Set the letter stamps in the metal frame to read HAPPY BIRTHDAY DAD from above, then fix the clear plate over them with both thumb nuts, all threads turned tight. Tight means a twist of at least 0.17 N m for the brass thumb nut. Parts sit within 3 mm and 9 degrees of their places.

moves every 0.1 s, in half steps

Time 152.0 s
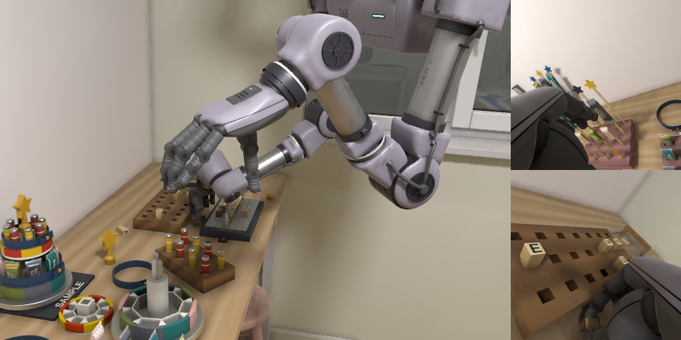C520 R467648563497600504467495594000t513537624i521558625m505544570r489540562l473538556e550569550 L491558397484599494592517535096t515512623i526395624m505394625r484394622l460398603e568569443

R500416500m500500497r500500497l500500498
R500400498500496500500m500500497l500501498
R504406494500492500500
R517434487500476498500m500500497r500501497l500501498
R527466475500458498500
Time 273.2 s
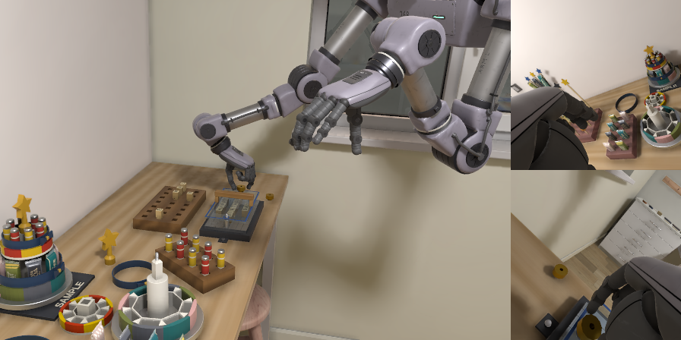C520 R497638600504600501600496503018t515524624i522569626m505544574r489540566l473537560e541556594 L536558447484599494592517534096t515512623i526395624m505394625r484394622l460398603e612569492

hold
hold
R500500500500506500500i500499500
R500500500500514500500t501503500i500496500
R498498502500522500500t501504500i500495500
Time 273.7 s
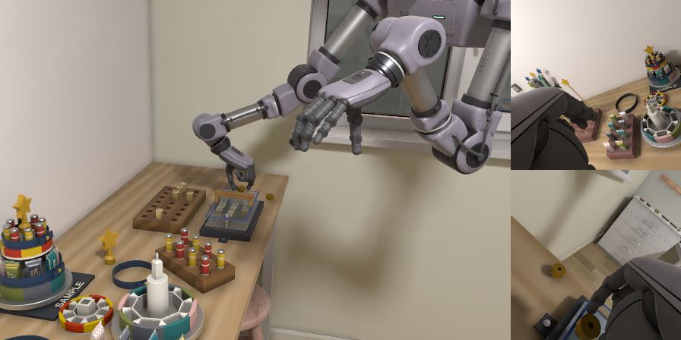C520 R497638600504600502600496498017t515524624i522568626m505544574r489540566l473537560e540556594 L535558447484599494592517534096t515512623i526395624m505394625r484394622l460398603e612569492

R498498500500532500500i499495500
R498500500500552500500t500503500i500495500
R498502502500570500500t500501500i500499500
R498502504500592500500t500506499i499492498m500500499r500500499l500500499
R500500504498604500500t502514496i499484494m500500497r500500497l500500498
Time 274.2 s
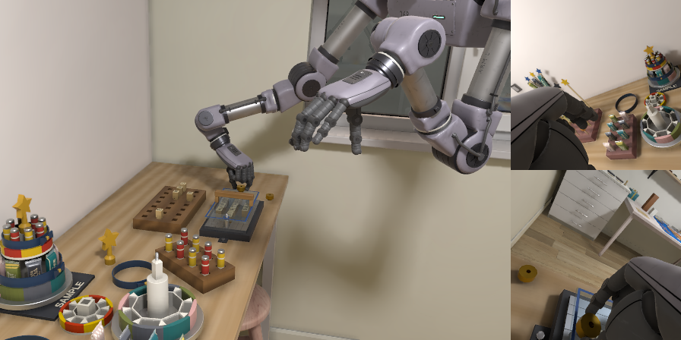C520 R496639600505600500584496446012t515528624i522565626m505544574r489540566l473537559e542556606 L535558447484599494592517534096t515512623i526395624m505394625r484394622l460398603e612569492

R500500504498612502500t502520494i498478491l500500497
R498500504498610502500t503519494m500500497r500500497
R500498504498614502500t504520494i498479492m500500497r500500497l500500498
R500498504498610502500m500500497l500500498
R500500504498612502500m500500497r500500497l500500498
